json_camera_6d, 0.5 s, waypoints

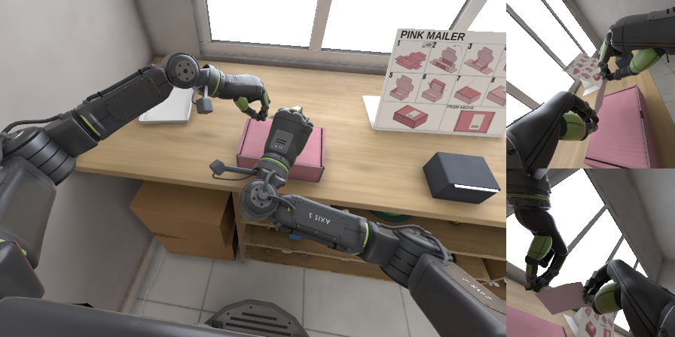R 92 -109 540, 41 -36 84, 18 -87 -46, 0, tips 15 39 124, 23 51 124, 6 48 125, -10 43 56, -22 42 51. L 15 -136 617, 33 48 81, -89 44 10, 0, tips 15 -44 124, 24 -53 125, 6 -52 126, -10 -41 60, -21 -41 55. Base. Head 8 53. Camera 1373, 0 -60 -80
{"right": {"position": [0.092, -0.109, 0.540], "rotation": [-0.896, -0.335, 0.293, 0.176, -0.871, -0.459], "gripper": 0.000, "thumb": [0.015, 0.039, 0.124], "index": [0.023, 0.051, 0.124], "middle": [0.006, 0.048, 0.125], "ring": [-0.010, 0.043, 0.056], "little": [-0.022, 0.042, 0.051]}, "left": {"position": [0.015, -0.136, 0.617], "rotation": [0.305, 0.761, -0.572, -0.894, 0.436, 0.103], "gripper": 0.000, "thumb": [0.015, -0.044, 0.124], "index": [0.024, -0.053, 0.125], "middle": [0.006, -0.052, 0.126], "ring": [-0.010, -0.041, 0.060], "little": [-0.021, -0.041, 0.055]}, "base": [0.000, 0.000, 0.000], "head": [0.141, 0.924]}

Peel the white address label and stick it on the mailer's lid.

{"right": {"position": [0.092, -0.119, 0.573], "rotation": [-0.835, -0.223, 0.502, -0.022, -0.899, -0.437], "gripper": 0.000, "thumb": [0.015, 0.048, 0.121], "index": [0.022, 0.047, 0.123], "middle": [0.005, 0.044, 0.123], "ring": [-0.010, 0.044, 0.056], "little": [-0.021, 0.041, 0.051]}, "left": {"position": [0.015, -0.137, 0.618], "rotation": [0.305, 0.761, -0.573, -0.894, 0.437, 0.103], "gripper": 0.000, "thumb": [0.015, -0.048, 0.123], "index": [0.023, -0.051, 0.124], "middle": [0.006, -0.049, 0.124], "ring": [-0.010, -0.041, 0.060], "little": [-0.021, -0.041, 0.055]}, "base": [0.000, 0.000, 0.000], "head": [0.143, 0.922]}
